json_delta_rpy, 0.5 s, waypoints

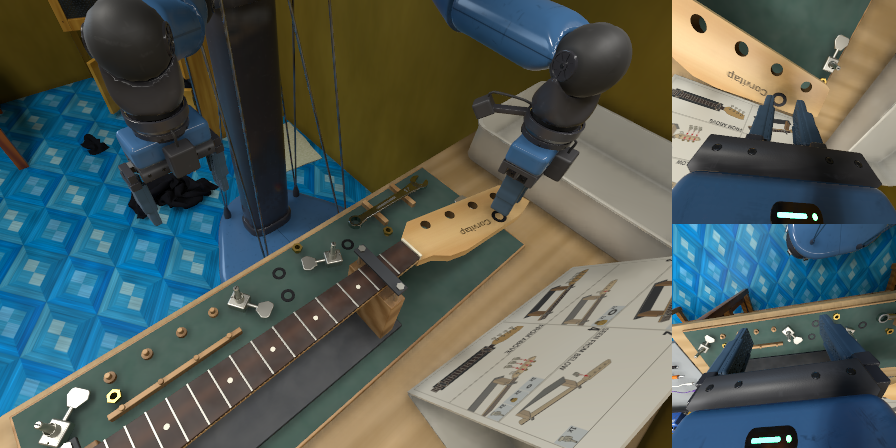R 295 -354 193, 0 0 -100, 0 100 0, 94. L 591 26 181, 1 0 -100, -10 100 0, 28. Base. Camera 697 -456 605, -44 44 -78, 66 75 6

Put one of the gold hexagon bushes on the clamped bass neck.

{"right": {"position": {"x": 0.0, "y": 0.1, "z": 0.0}}, "left": {"position": {"x": -37.7, "y": 49.2, "z": 5.9}, "rotation": {"roll": 0.4, "pitch": -5.3, "yaw": -37.6}}}
